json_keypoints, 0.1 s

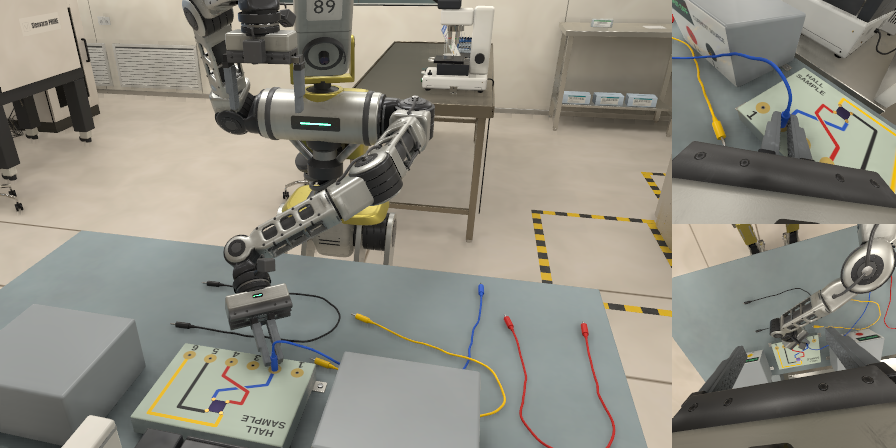R 401 -3 430, 0 0 -100, 0 100 0, 110. L 623 59 55, 71 49 -50, 57 -82 0, 11. Base. Camera 1293 347 684, -86 -22 -46, -24 97 -2
{"right": {"points": [400.9, -3.5, 549.8, 401.2, -68.5, 429.8, 401.1, 61.5, 429.8]}, "left": {"points": [537.7, -0.4, 114.8, 632.2, 46.3, 55.4, 614.7, 71.5, 55.3]}, "base": [0.0, 0.0, 0.000]}

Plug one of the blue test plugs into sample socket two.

{"right": {"points": [403.1, -3.2, 549.1, 403.1, -68.2, 429.1, 403.0, 61.8, 429.1]}, "left": {"points": [538.5, 1.4, 105.1, 627.7, 51.7, 41.7, 616.3, 68.1, 41.8]}}
